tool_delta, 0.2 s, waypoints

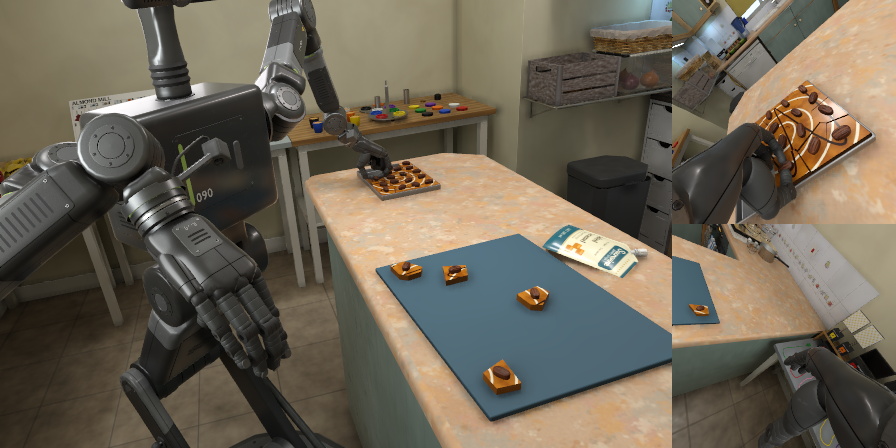R -138 325 447, 0 100 0, 79 0 -61, 96, tips 15 -12 123, 21 106 124, 4 106 125, -13 107 122, -28 104 102. L 67 530 1433, 0 100 0, -97 0 -25, 3, tips 18 -33 107, 19 -57 109, 7 -45 63, -10 -43 56, -22 -42 51. Base. Camera 1458, -4 42 91, 99 10 0

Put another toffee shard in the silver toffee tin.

R500500500 L500500502500500500497t500492496i501509495m500500500r500501500l500500500 B500500500
